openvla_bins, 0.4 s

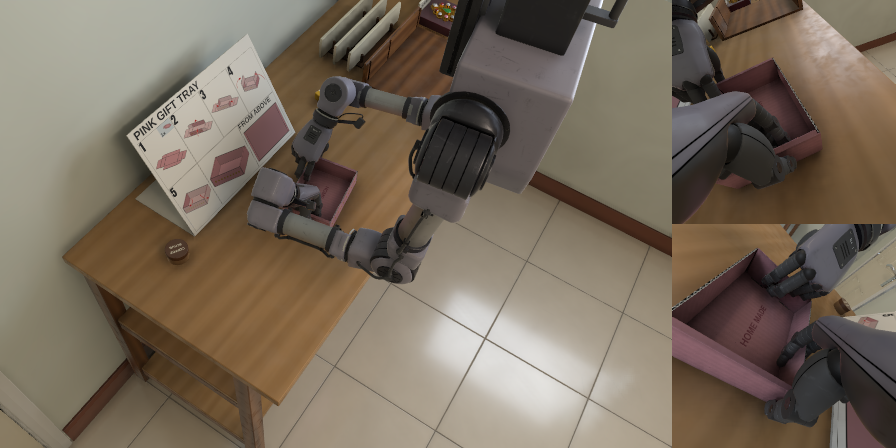R -67 -143 1637, -16 51 85, -50 70 -51, 41, tips 14 16 124, 23 73 124, 5 72 125, -12 43 57, -28 40 52. L -58 -6 1535, 13 73 67, -38 66 -64, 1, tips 16 -39 123, 21 -54 123, 5 -55 122, -12 -43 55, -28 -40 52. Base. Camera 1292, 7 -56 -82

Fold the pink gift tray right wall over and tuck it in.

128 128 128 128 128 128 69 129 130 128 128 128 128 128 128 128 128 128 128 128 128 128 127 131 130 114 123 130 1 128 132 130 128 126 129 128 127 128 128 128 128 128 128 128 128 128 128
